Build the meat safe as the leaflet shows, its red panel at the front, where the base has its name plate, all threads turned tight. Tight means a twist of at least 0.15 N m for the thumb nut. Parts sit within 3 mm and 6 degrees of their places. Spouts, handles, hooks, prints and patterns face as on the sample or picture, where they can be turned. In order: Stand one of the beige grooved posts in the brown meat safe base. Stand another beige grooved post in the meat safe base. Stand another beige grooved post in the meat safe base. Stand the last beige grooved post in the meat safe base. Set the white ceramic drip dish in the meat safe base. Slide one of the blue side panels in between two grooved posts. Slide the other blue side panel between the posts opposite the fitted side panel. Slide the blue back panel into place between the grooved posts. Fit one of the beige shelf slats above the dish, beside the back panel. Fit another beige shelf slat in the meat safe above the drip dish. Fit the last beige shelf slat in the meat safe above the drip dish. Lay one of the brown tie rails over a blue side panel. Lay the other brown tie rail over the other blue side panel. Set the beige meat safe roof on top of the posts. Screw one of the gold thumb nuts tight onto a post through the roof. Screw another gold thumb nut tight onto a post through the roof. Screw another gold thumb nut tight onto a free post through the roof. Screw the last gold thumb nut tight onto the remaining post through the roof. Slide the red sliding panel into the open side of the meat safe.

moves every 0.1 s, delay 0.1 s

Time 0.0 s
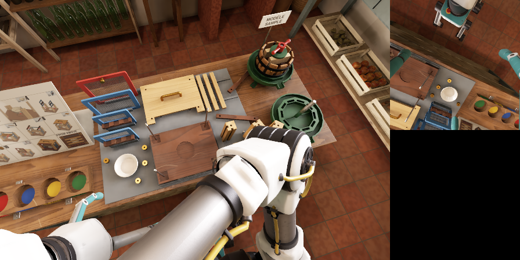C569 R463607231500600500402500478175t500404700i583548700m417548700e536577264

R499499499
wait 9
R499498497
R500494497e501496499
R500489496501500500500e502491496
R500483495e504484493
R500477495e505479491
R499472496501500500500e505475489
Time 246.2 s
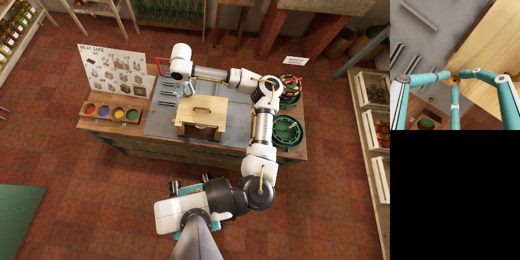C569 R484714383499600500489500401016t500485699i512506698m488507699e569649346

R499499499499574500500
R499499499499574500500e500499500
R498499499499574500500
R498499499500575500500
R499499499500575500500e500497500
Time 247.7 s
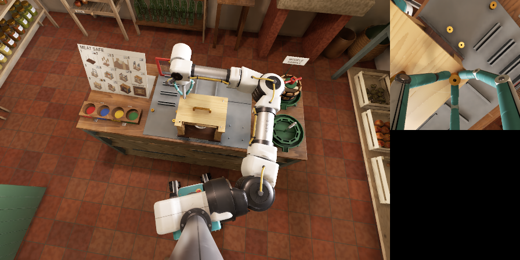C569 R484714383499600501501499600016t500485699i512507699m488507699e569646346

R500499499499575500500
R500499499499574500500e502496499
R500499499500574500500
R500499498500571500500
R500499498500552500500
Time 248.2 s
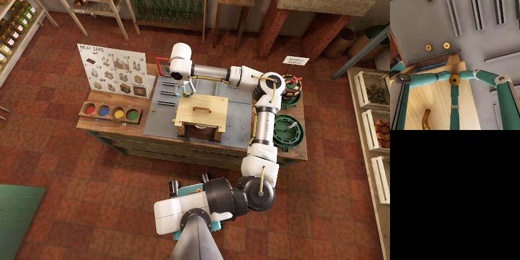C569 R484714383499600500585501552016t500485699i512507699m487507699e569644346

R500499498500531500500
hold
hold
hold
Ri487494495m512492495
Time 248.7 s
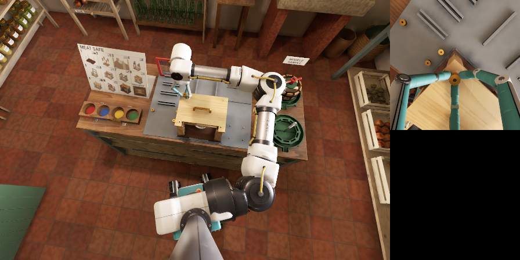C569 R484714383499600500600501509016t500485699i512507699m487507699e569644345

Rt500508497i489495496m510493496
R500499499500497500500t500503499i496498499m503498499
R500499499500492500500t500499500i500501500m499500500
R500499499500473500500t500499500i501501500m499501500
R499499499501452500500t500499500i502501500m499501500e501502500
R499499499501436500500t500498500i502501500m498502500
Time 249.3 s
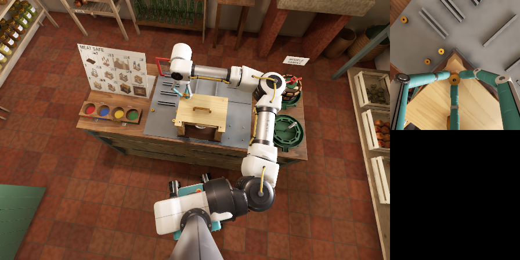C569 R485714383499600500598501518020t500482699i513508699m486507699e569644346

R499499499501428500500t500496500i505503500m495503500
R499499499501425500500e501503500
R498499499501424500500i504502500m497502500
R498498499501424500500t500499500
R498498499501424499500t500499501
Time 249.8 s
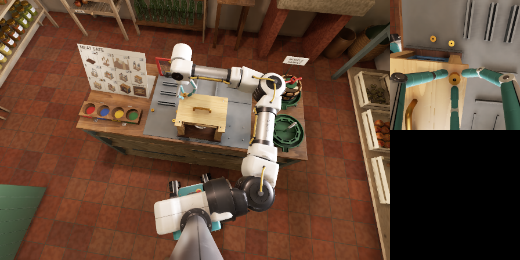C569 R484714383499600500544500590030t500478699i519511699m481510699e570645345

R498499499501423499500e500503500
R498499498501423499500m499501500
R499499498501423500500
R499499498501423500500e501503500
R499499498501424500500
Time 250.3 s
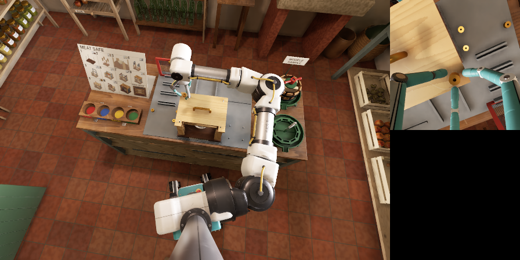C569 R484714383499600501445499584033t500477700i520511699m480511699e569647346

R499499498501424499500
R499499498501424499500
R499499498501423499500e500502500
R499499499501423500500
R499499498501423500500
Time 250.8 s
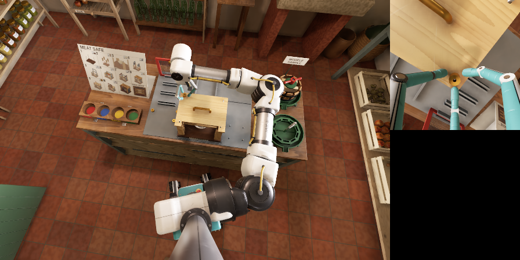C569 R484714383499600500400499496033t500477700i520511699m480511699e569648346

R500498498501424500500
R500499498501424499500e500501500
R500499498501423499500
R499499498501423499500
R499499499501423500500
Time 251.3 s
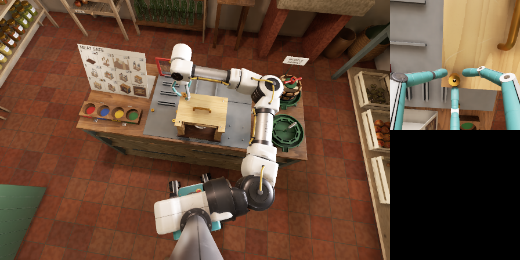C569 R484714383499600500453499412033t500477700i520511699m480511699e569649346

R500499499501424500500e501502500
R500498499501424500500
R500498499501423500500
R500498499501423500500e501502500
R500499499501427500500
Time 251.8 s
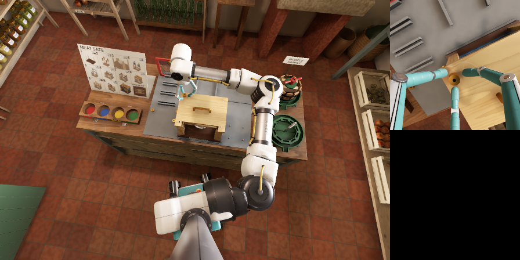C569 R484714383499600500553501415033t500477700i520511699m480511699e569649346

R500499499501447500500
R499499499501469500500
hold
hold
hold
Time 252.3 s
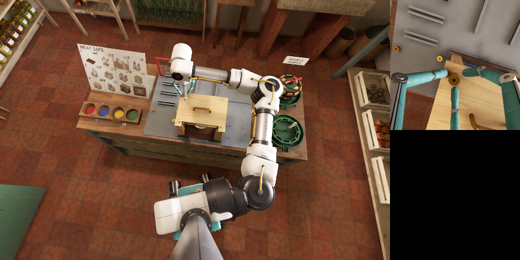C569 R484714383499600500594501466033t500477700i520511699m480511699e569650346

hold
Rt500504500i498500501m502499501
R499498498500501500500t500506500i496499501m504498501
R499498498500502500500t500506499i496498500m504498500
R499498498500504500500t500505500i495497500m505497500
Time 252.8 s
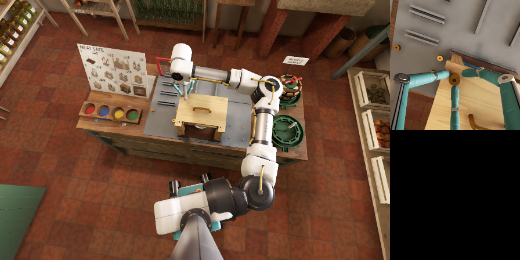C569 R484714383499600500594501467028t500481700i518511700m481511700e569650346

R500499498500511499500t500503499i496498499m504498499
R500499499500520499500t500508498i491495497m509495497
R500499499500538500500t500513495i486491494m515492494e500497500
R499499498499554500500t500516494i483490493m517490493
R499498498499566500500i483490493m516489493
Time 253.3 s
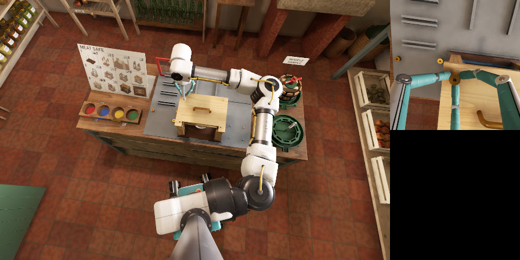C569 R484714383499600500582501443016t500485699i512507699m488508699e569650346

R499499498499571500500
R499498498499574500500e500498500
R499498498500574500500m515488493
R499498498500575500500
R499499499500575500500e500498500
